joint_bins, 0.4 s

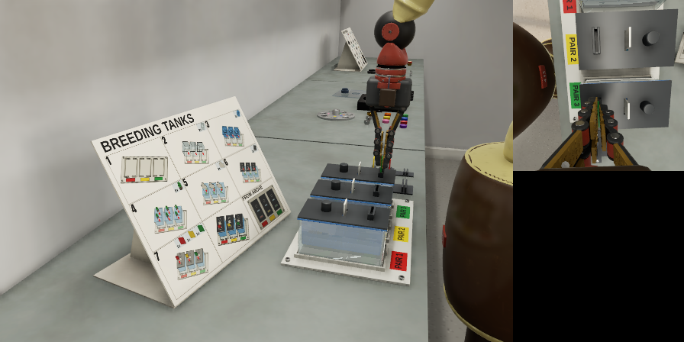R joints 9 -14 40 125 1 28 -100, 347 -47 135, 1 1 -100, 100 -1 1, 2. Torso joints 277. Base. Camera 315 1013 479, 28 -90 -34, -95 -30 -1

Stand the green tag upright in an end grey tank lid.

128 128 128 128 128 128 128 31 128 128 128 128
